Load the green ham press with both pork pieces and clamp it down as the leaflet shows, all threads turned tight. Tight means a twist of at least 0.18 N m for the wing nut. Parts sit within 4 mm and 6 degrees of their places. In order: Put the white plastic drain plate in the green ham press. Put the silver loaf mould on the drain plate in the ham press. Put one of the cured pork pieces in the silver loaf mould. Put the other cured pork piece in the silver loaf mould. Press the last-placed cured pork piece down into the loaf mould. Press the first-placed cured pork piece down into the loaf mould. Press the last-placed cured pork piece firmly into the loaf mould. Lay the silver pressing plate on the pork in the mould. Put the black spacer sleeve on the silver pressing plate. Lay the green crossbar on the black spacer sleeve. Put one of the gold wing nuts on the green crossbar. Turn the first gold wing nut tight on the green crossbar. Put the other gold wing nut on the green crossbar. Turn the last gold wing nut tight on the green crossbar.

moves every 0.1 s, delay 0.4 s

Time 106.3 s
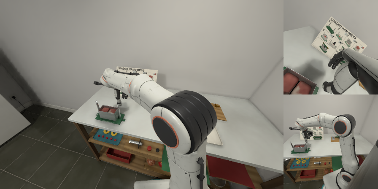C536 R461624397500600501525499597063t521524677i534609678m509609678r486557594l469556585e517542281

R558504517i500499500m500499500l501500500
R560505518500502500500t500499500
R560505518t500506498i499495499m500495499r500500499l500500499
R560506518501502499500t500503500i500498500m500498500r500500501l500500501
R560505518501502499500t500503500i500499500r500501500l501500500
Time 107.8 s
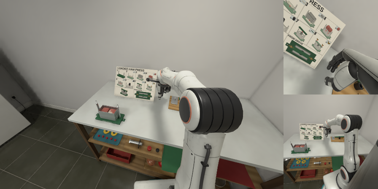C536 R542633423500600499531501595028t522543676i533592678m509592678r486557593l469556584e535543289

R532503509
R519501505
R508500502
hold
hold
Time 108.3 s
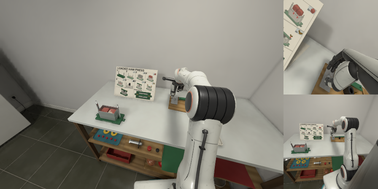C536 R572637431500600499533501594030t522541677i533592678m509592678r486557594l469556584e544549300

hold
hold
hold
hold
R499499499
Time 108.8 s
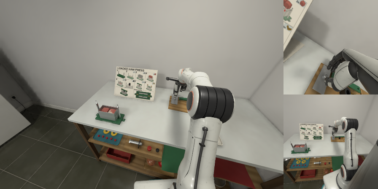C536 R577637433500600500533500594030t522541677i533592678m509592678r486557594l469556584e546551302

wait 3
R500502500
R501506500
R501511500
R502514500
R501516500
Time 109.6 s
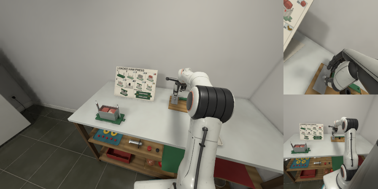C536 R577637433501600500533500594030t522541677i533592678m509592678r486557594l469556584e545551302

R501515500
R501511499
R501506499t500503500i500497500m500497500
R500503499t500505500i500495500m500495500
Rt500505500i500495500m500495500
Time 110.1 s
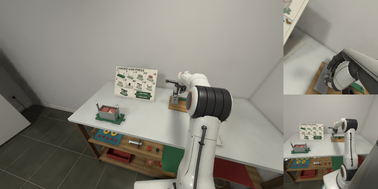C536 R578644434500600500533500594030t522541677i533592678m509592678r486557594l469556584e546552304

R500501499t500505500i500495500m500495500
R500500499t500504500i500495500m500495500
R500500499t500501500i500495500m500495500
R500500499t499499500i500494500m500495500
Ri500494500m500500499
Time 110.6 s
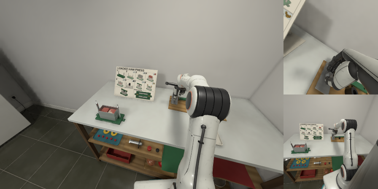C536 R578648434500600500533500594021t522545677i533588678m509587678r486557594l469556584e546553305

Ri500494500
Ri500494500
Rt501507498i499497498m500496499r500500499l501500499
Rt501511497i499497498m500494499r500500496l501501496
R500500499500500501500m500495499
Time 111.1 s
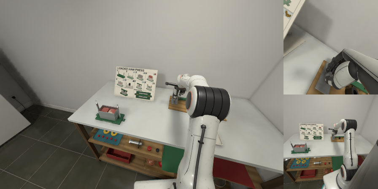C536 R578648434501600500533500594013t521546677i533579678m509582678r486557594l469556584e546553305

Rt501510498i499497499r500500496l501501496
Rt501512497i499496498m499494498r500500496l501501497
Rr500500496l501501497
R500500499500499500500r500501496l500501497
Rr500501496l500501497
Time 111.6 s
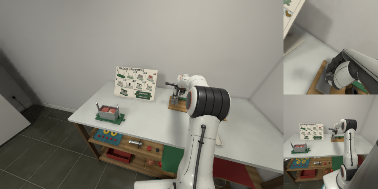C536 R578648434500600500533500594010t521548676i533577678m509582678r486557590l470556581e546553305

Rm500494497r499501496l500501497
R501498499t502515496i499495499m500493497r499501496l500501497
R501493499t502517495i499494498m500492496l500501497
R499487498t501512497i499496499m500494498r500502498
R493478495500498500500t501512496m500493497
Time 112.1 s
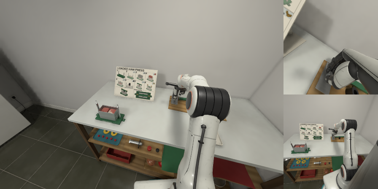C536 R578648434500600500533500595009t521548677i533576677m508581678r486558584l470558576e547553305

R485474492500494500500t501514496i499495498m499492496r500502499
R474474486500489500500t501516495i498494497m499490495
R462479480500485500500i498493497
R453485477500482500500
R448491475500480501500i499494498
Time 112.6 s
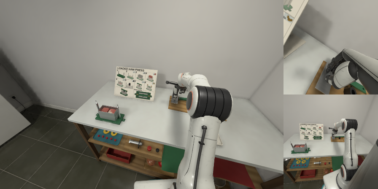C536 R577645433500600500532500595009t521549677i534577678m509582678r486560580l469559572e546551303

R445493477499480501500
R443492480499481501500
R441492484499482501500
R441493486499483502500
R440492487499484502500
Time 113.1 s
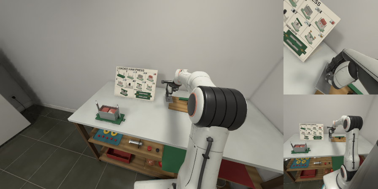C536 R556635423501600501504499600008t521549676i533576677m509581678r486561580l469560572e541544291

R440492487499485502500
R439492488500485501500
R440492488500484501500
R440492487500484502500
R441492487499485502500
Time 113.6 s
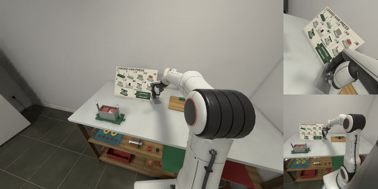C536 R525631415501600500471500596008t521549676i534576677m509581678r486561580l469559572e535542284

R440492488499485502500
R440492488500484501500
R441492488500484501500
R441491488500485502500
R441492488500485502500
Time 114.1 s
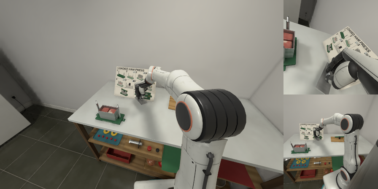C536 R496628410501600500447500585008t521549676i534576677m509581678r486561580l469559572e530542284

R442492486500484502500
R446491481499483502500
R453490474500483501500t500516495i499495498m500489495
R464491467500482501500
R473494463500482502500
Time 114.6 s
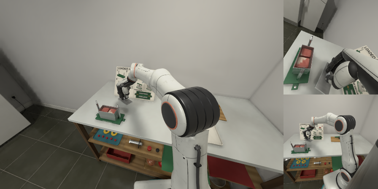C536 R463624404501600500425501566008t521549676i534576677m509581678r486561580l469559572e523544289

R483500468499486502500
R490505476499490501500
R496508487499495501500
R500508494499498501500
hold
